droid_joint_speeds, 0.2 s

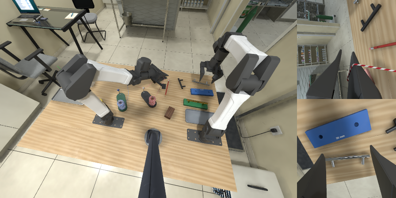R joints 0 27 72 83 89 3, 397 -296 118, -4 1 -100, 6 100 1, 75. L joints 39 -2 136 -21 82 87, 366 -29 145, 63 -67 -39, -27 28 -92, 17. Camera -94 11 629, 49 8 -87, 17 -99 0

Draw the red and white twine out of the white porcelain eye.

[0.00, 0.00, 0.00, 0.00, 0.00, 0.00, 0.00, 0.00, -0.28, 0.12, -0.39, -0.03, 0.05, 0.77]
